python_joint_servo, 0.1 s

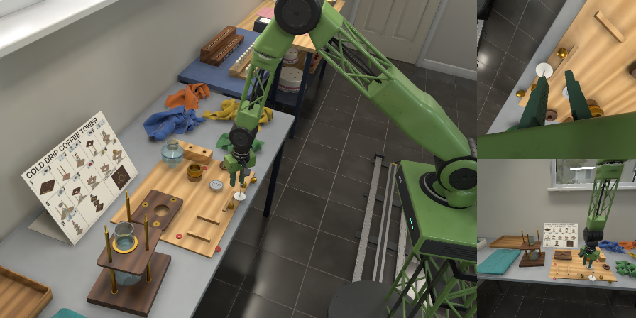R joints 8 53 119 0 7 45, 740 -93 120, 0 0 -100, 79 61 0, 28. Torso joints 816. Base. Camera 693 1087 1189, 3 -78 -63, -99 -13 10
arm.servo_j([0.136, 0.928, 2.084, -0.001, 0.130, 0.780])
arm.gripper.move(0.028)
torso.move(0.816)
base.move(0.000, 0.000, 0.000)

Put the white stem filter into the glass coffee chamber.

arm.servo_j([0.193, 0.945, 2.096, -0.039, 0.100, 0.762])
